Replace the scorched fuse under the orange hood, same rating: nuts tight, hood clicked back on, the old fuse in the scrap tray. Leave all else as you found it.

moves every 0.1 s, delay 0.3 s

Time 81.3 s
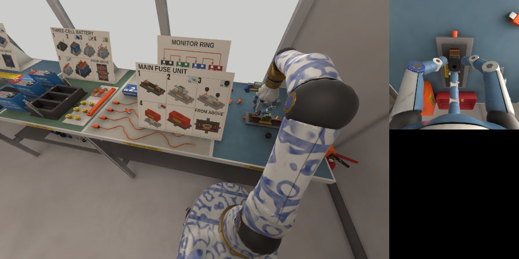C553 R578620371500600500573500568032t500476646i521512646m479512646e554544294

R500499500501555500500
R500499499500556499500
R500500500500556499500
R500500500501555499500
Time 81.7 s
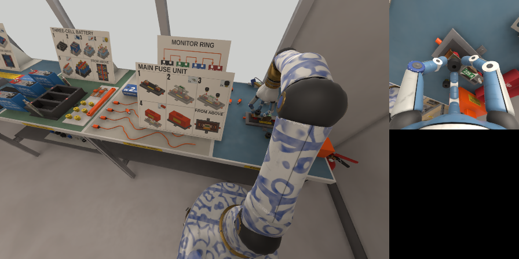C553 R578620371500600500600500491032t500476646i521512646m479512646e551544296

R500500500501555499500e496501501
R500500500500556500500
R501499500500553500500
R500499500500544500500
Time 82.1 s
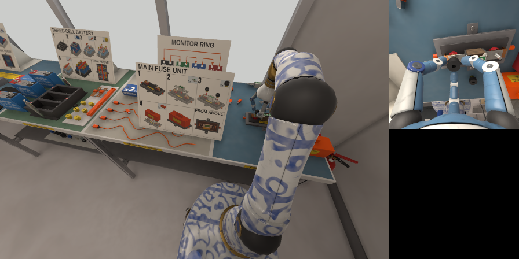C553 R578620371500600500559500420032t500476646i521512646m479512646e548544297

R500500499500534500500
R500500499500530499500
R500500500500524499500e487503505
R500500500500512500500
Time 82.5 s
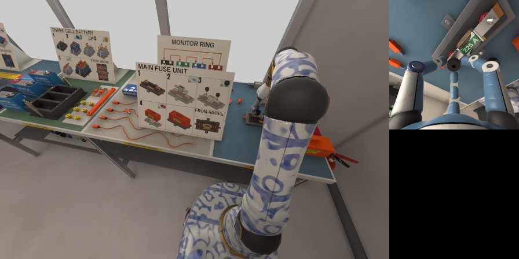C553 R578619371499600500491500400032t500476646i521512646m479512646e546545298

R499500500500503500500
hold
R500499500
Rt500505500i496498500m504497500
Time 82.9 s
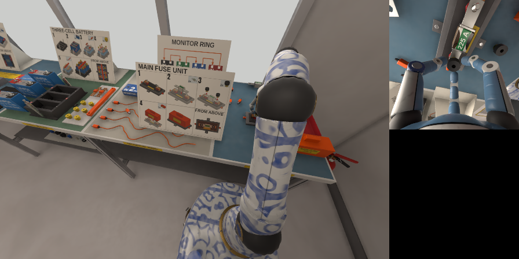C553 R578620371500600500464500407032t500476646i521512646m479512646e542546299

hold
Ri496498500
Rt500499500i496497500m504498500
Ri496497500m499500500
Ri496497500
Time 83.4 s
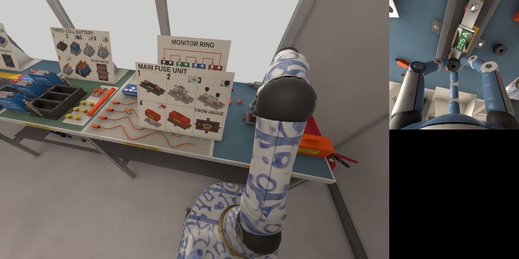C553 R578619371500600500464500407027t500479647i519511647m482511647e542546299

Rt500503499i498499499m503498499
Rt500507497i494497496m509495496
Rt500507498
Ri493496496m509495496
R500500500500489500500t500507498i492495496m510495496
R500500500500467500500t500508497i491495496
R500500500500450500500
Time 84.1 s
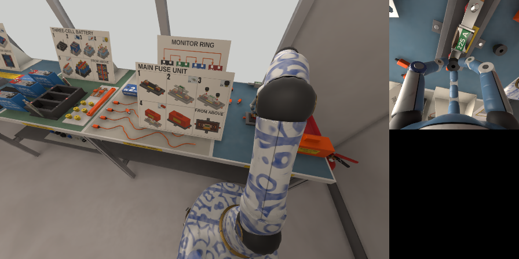C553 R578620371500600500464500407023t500479646i515509646m483510646e542546299

R500500500499444501500t500509496i490494495m512494494
R500500500499443501500t500510496i488493494m513493494
R500500499500443501500t500511495i487493493m514492493
R500500499500443500500
